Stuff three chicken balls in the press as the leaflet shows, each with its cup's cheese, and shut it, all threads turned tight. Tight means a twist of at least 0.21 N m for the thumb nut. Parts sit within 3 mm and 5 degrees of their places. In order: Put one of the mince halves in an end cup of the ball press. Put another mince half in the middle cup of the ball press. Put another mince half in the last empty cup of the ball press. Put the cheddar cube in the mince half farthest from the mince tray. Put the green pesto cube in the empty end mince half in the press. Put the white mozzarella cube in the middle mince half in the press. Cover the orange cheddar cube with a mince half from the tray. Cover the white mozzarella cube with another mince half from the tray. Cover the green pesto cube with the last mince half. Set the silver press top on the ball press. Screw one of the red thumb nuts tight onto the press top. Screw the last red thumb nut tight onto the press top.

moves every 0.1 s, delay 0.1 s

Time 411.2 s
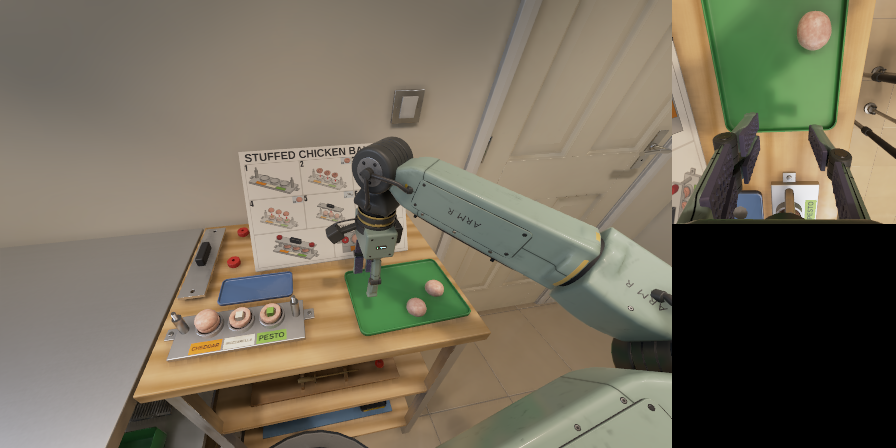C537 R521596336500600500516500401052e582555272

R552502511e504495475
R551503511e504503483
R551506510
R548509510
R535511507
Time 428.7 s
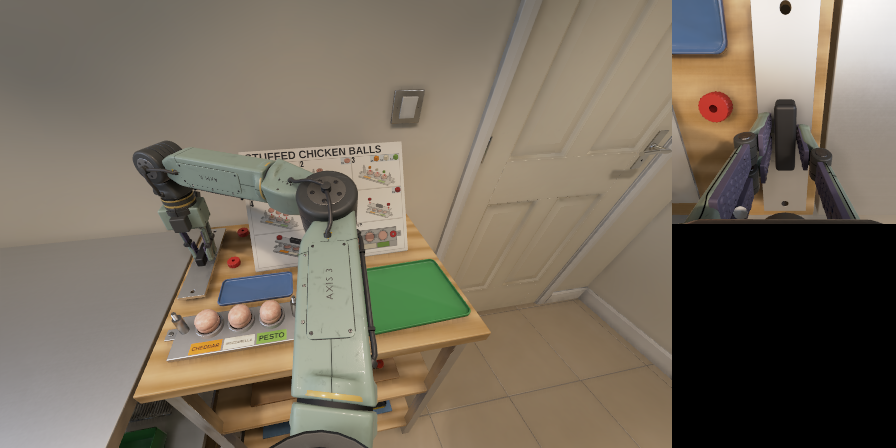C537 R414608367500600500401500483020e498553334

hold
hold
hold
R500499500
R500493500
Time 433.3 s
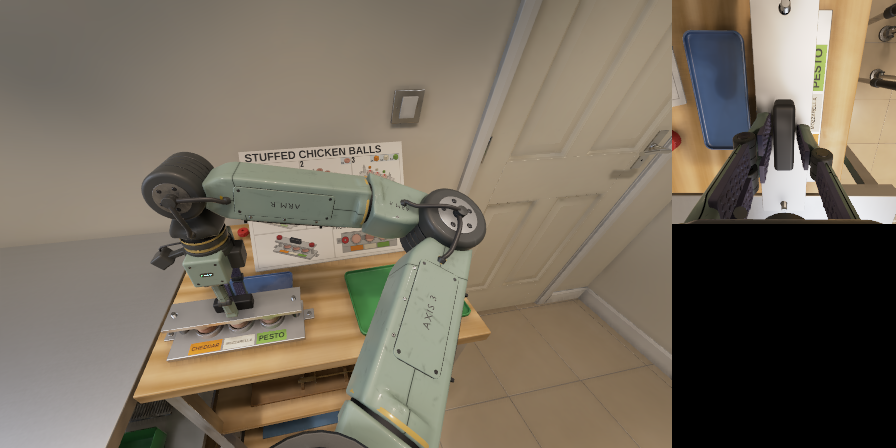C537 R452597322500600500517500401035e540556324

hold
R500495500
R500486500500499500500
R498480504500498500500
R496480510500496500500
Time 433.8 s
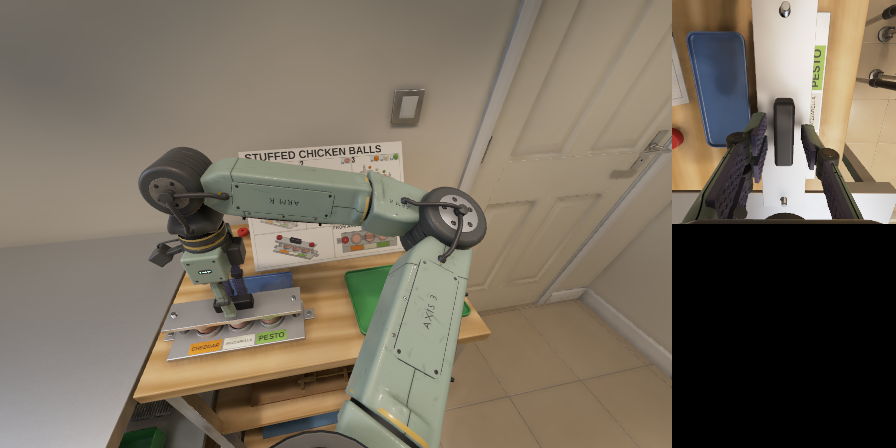C537 R452593322500600500518500402036e539554324

R490484523500494500508
R484491537500494500500e482490505
R480497545500494500500e480486504
R480501549501494500500
R480506549501494500500
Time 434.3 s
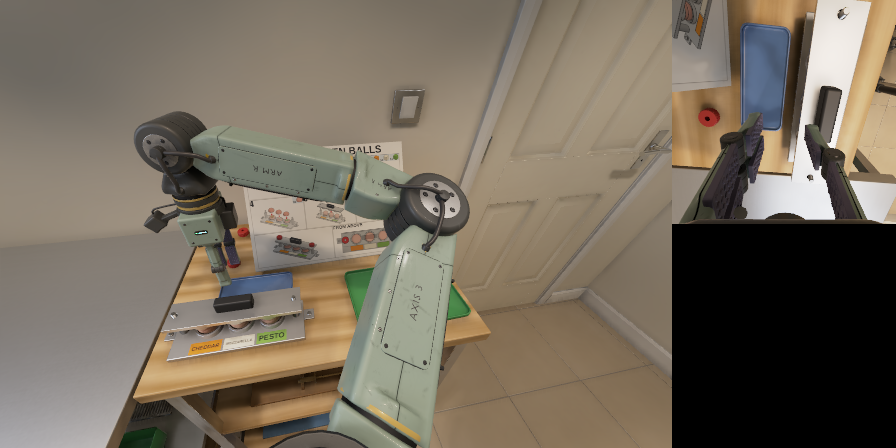C537 R444588340500600499528499404044e529550327

R479512548501494500500
R481519544501494500500
R484528537501494501500
R489532527501494501500
R494528514
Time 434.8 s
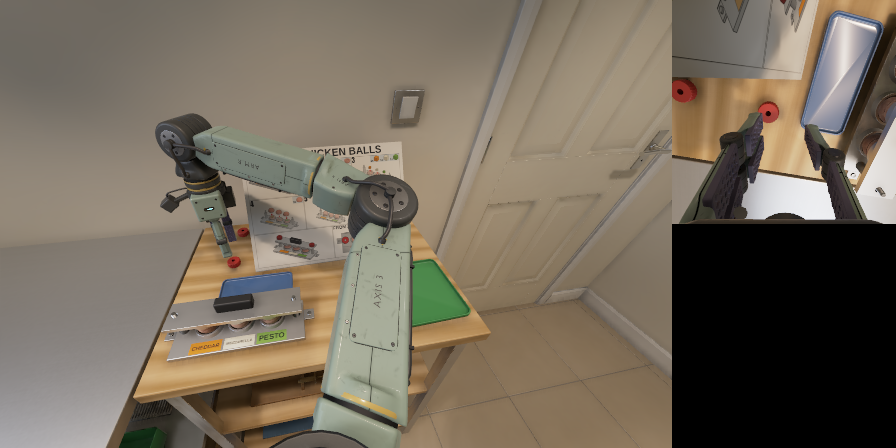C537 R435596361500600499538499407044e518555333

R498519505501498500500
R500509500501499500500
R500502500
hold
hold
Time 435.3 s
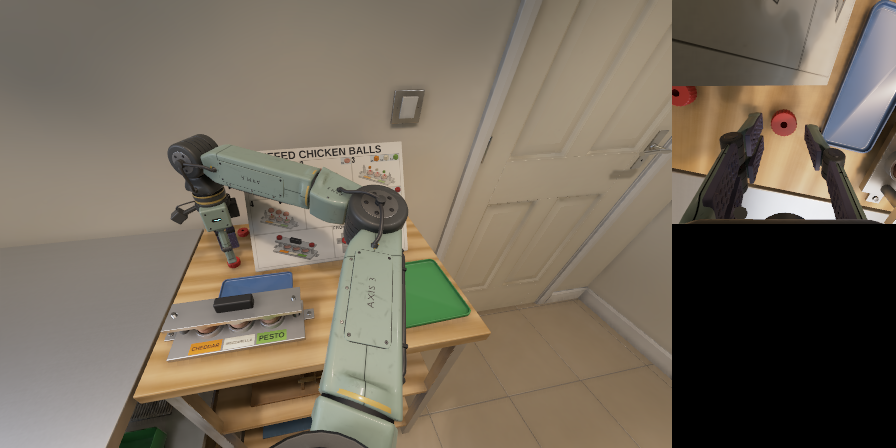C537 R434604365500600500541500409044e517559334

R500508500
R500516500
R500520500
R500518500
R500511500
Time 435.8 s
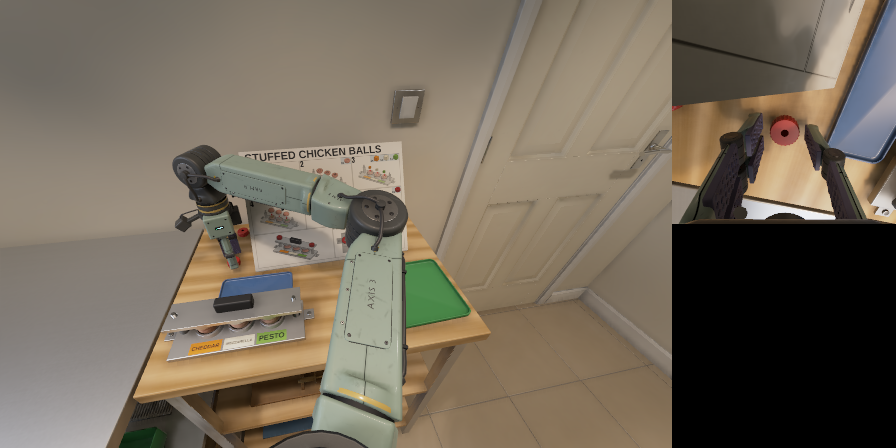C537 R434611365500600500541500409044e518562334

R500505500
hold
hold
R500500500500500500477
hold
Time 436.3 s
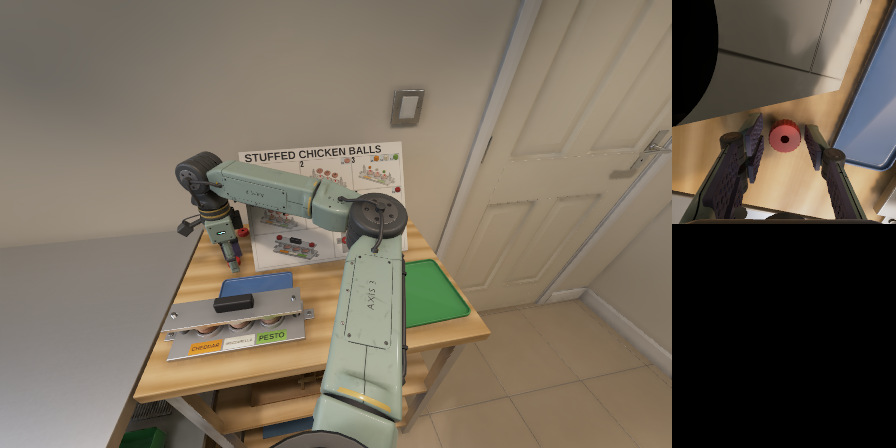C537 R434613365500600500541500409043e518564335

hold
hold
hold
hold
hold
